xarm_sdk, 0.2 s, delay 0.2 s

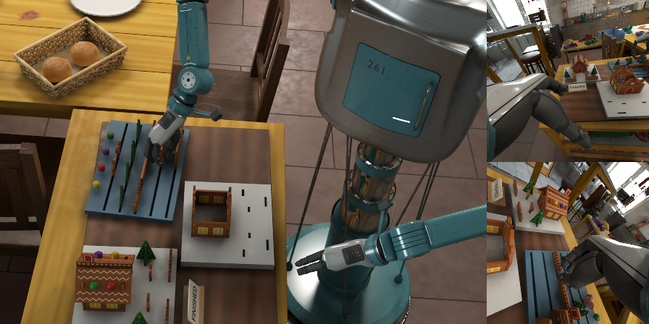R 370 -453 147, 1 0 -100, 94 -34 1, 13, tips 15 33 124, 21 61 126, 4 61 126. L 498 45 242, -30 -40 -87, -79 61 -1, 96, tips 15 12 123, 21 -106 124, 4 -106 125. Base. Camera 1497 279 1624, -61 -28 -74, -49 87 8
right.set_servo_cartesian([370.1, -453.5, 147.1, 179.3, -0.1, 70.0])
right.set_gripper_position(117)
right.move_thumb(14.6, 33.0, 124.4)
right.move_index(21.2, 61.1, 125.8)
right.move_middle(4.0, 61.3, 125.7)
left.set_servo_cartesian([498.4, 44.9, 241.7, -179.6, -30.0, -128.1])
left.set_gripper_position(850)
left.move_thumb(15.1, 12.0, 123.1)
left.move_index(21.2, -105.6, 124.2)
left.move_middle(4.1, -106.2, 125.3)
base.move(0.0, 0.0, 0.0)

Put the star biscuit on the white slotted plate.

right.set_servo_cartesian([381.0, -513.4, 134.2, 179.6, 0.2, 45.2])
right.set_gripper_position(115)
right.move_thumb(14.8, 33.3, 124.4)
left.set_servo_cartesian([498.8, 45.1, 241.5, -179.6, -30.0, -128.1])
base.move(-0.1, 0.0, 0.0)
